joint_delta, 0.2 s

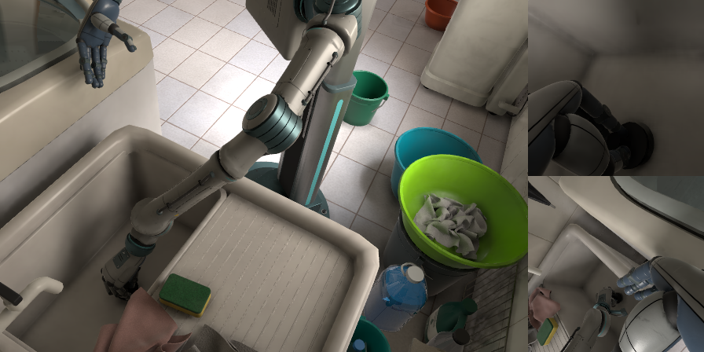R joints 141 14 38 103 16 -17 57, 533 120 1012, -17 92 -34, 77 -10 -63, 93, tips 15 -10 122, 21 103 119, 4 105 123, -13 105 119, -28 101 98. L joints 71 39 56 55 41 29 -120, 627 378 573, -6 18 -98, -99 -15 3, 6, tips 14 -36 121, 21 -59 122, 4 -56 122, -12 -52 120, -27 -54 107. Torso joints 741. Camera 603 864 1566, -34 -53 -78, -90 42 11

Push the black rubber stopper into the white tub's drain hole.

L508505498510498505499494t502497499i500504499m500500501l500500500
